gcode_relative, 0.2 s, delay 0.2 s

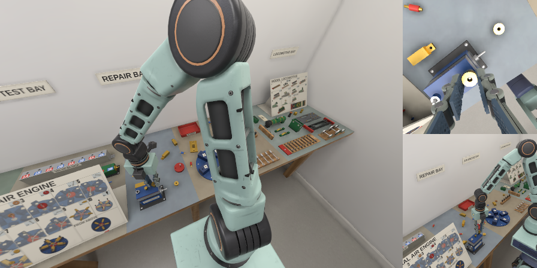R 325 199 138, 0 0 -100, -38 -93 0, 23. Base. Camera -5 104 714, 65 -27 -71, -38 -92 0

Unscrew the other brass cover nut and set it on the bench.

G91 G1 X-0.7 Y0.9 Z0.1 A0.4 B-0.3 C23.2 S15.1
